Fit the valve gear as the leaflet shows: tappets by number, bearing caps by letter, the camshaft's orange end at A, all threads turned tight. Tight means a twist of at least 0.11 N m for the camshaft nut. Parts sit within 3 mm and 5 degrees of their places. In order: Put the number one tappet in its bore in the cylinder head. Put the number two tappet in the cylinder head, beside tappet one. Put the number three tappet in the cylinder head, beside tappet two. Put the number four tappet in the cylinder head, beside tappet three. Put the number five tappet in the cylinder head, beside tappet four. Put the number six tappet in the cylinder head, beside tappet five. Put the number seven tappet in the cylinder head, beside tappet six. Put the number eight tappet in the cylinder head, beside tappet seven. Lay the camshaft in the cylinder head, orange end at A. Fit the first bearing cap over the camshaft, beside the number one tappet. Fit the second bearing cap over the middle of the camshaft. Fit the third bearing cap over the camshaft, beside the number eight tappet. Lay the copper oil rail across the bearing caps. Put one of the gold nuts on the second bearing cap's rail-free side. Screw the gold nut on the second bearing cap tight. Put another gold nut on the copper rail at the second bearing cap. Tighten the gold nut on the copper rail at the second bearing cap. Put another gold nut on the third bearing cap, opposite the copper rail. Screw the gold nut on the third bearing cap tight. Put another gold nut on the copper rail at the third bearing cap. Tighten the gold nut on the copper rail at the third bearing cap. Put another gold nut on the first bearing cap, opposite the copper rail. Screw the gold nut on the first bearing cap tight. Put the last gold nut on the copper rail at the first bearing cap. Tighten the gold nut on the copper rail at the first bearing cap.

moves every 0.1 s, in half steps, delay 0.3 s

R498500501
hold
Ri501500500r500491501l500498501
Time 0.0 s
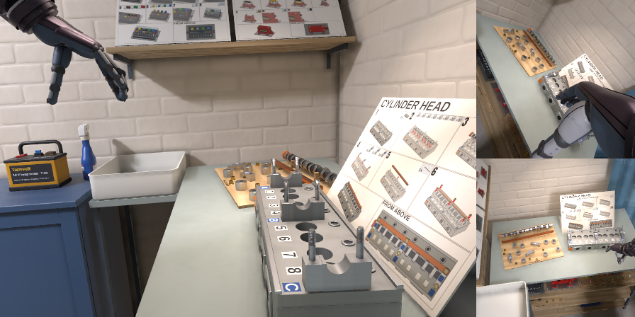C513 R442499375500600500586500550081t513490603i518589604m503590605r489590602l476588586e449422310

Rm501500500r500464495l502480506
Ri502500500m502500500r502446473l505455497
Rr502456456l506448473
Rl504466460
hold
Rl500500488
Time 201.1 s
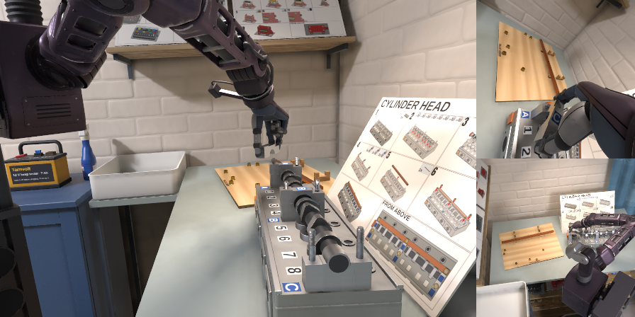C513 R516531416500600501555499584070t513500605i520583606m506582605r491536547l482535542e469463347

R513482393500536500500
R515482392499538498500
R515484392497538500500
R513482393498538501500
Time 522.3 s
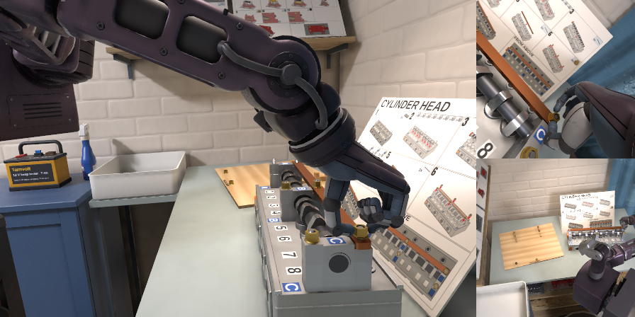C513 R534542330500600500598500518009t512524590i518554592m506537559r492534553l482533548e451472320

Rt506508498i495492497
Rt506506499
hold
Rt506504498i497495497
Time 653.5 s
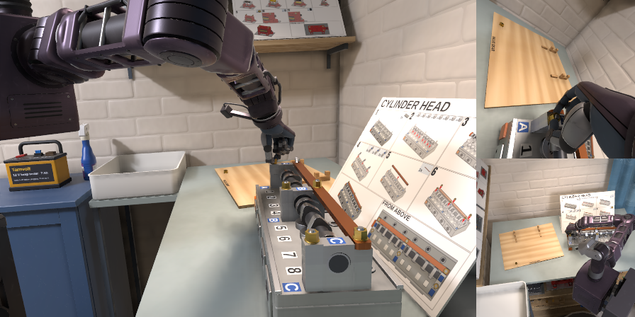C513 R520543428500600500552500585002t513528590i516550592m506537553r491535547l482535542e488480347

R499500498500514500500t506521486r500501500
R499502498498518501500
R499502498497518500500
R499502498499518498500
R499500498500518500500
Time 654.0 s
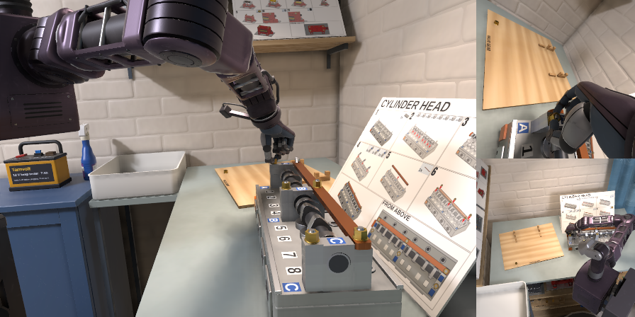C513 R520543428500600500557500582002t513528590i516550592m506537553r491536547l482535542e488480346

hold
R499502498500506500500
hold
hold
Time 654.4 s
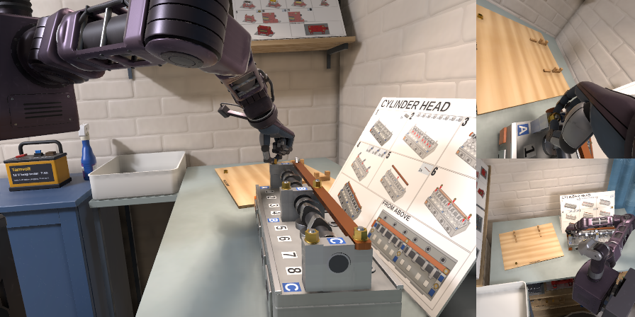C513 R520543428500600500566500575003t512528590i516550592m506537553r491536547l482535542e488480347

hold
R498500501500500500500
hold
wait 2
R498500501500500500500t508522485
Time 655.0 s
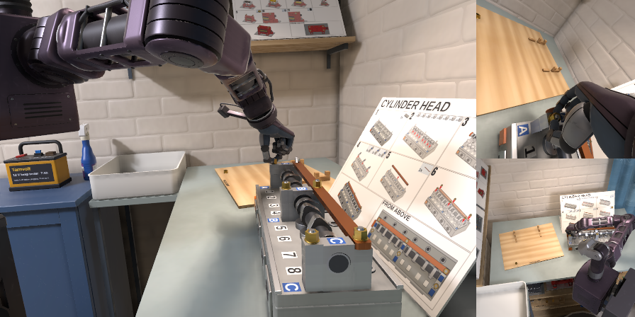C513 R520543428500600500567499575003t512528590i516550592m506537553r491536547l482535542e488480347

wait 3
Rt506516491i503484489
Rt502505498i501495498
Rt500499500i500501500
Rt500496500i500504500
Rt500494500i499506500
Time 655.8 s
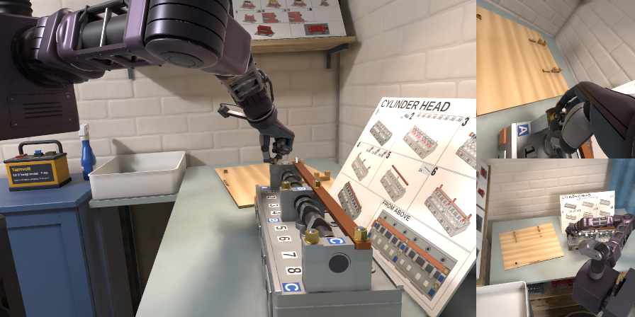C513 R520543428500600501566499575003t512528590i516550592m506537553r491536547l482535542e488480347

Rt501493501i499507500m500499504r500500503l500499501
Rt502497500i499504500m500500505r500498505l500498504
Rm500501506r500499503l501497504
Rm499500505r500498505l501499505
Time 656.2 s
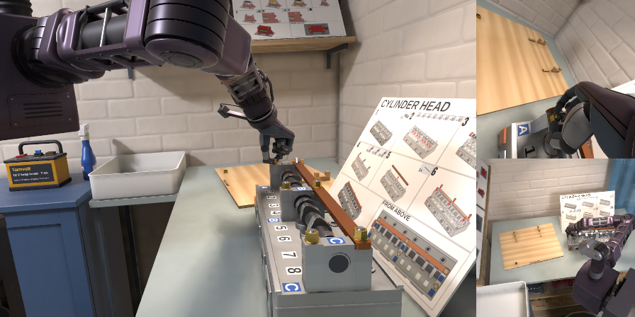C513 R520543427500600501566499575008t512525590i516553592m506537553r491536547l482535542e488480347

Rm499499504r500499504
Rm500499503
Rm500500502r500500502l500500501
Rl500500501
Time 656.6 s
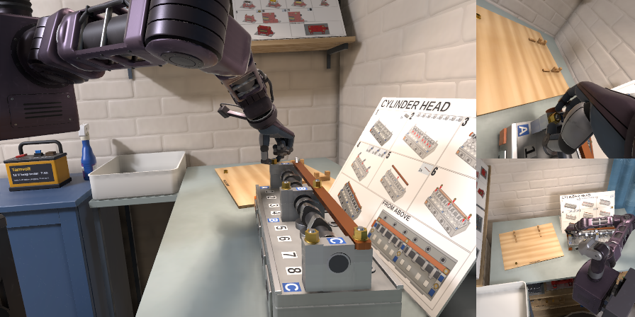C513 R520543428500600501566499575013t514522590i515557592m506537559r491535552l482533547e488480347

R498498501t500499500i499501499l500500501
R497488503l500500501
R497474503498500501500
R489478524498496501500
R479494556500488500500
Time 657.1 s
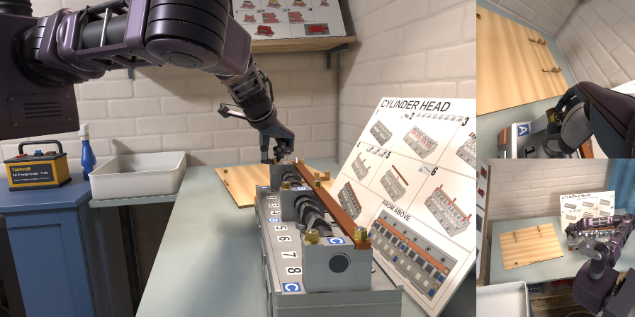C513 R520543428500600501566499575012t514522590i515557592m505537562r491534555l482533549e488480347

R469512585499480498500
R465520599499476498500
R461522607500476500500
R459522608500476500500
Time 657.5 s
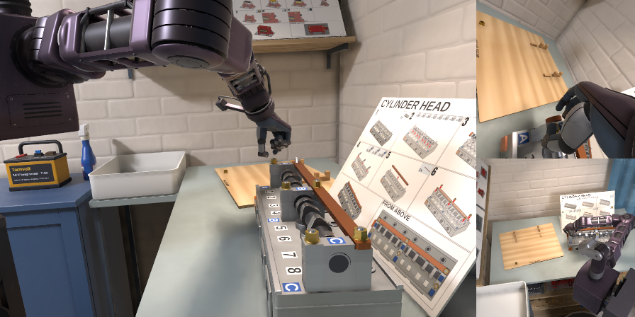C513 R518539433500600500564500577013t514521590i514558591m505537562r491534556l482533550e490481350

R459524608500474500500
R459524608500474500500e522528596
R459522608502474499500e515524597
R459522608502474499500e509520599
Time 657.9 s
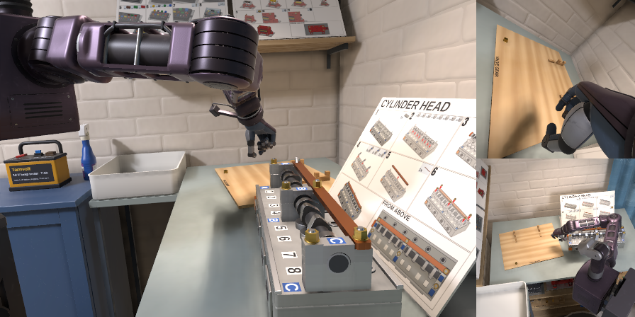C513 R511544454500600499550501587013t514521590i514558591m505537562r491534556l482533550e498488367

R458522607502474499500
R460522605500476500500
R459522608501476502500
R461522607502476499500
